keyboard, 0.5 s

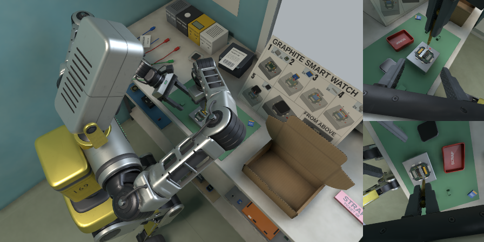R 43 891 589, 1 100 0, 85 -1 53, 8. L -37 913 627, 73 62 -29, -38 0 -93, 70. Base. Camera 1017, -4 86 50, 100 5 0

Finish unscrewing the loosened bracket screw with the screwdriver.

R> a2 s4 q55 x8
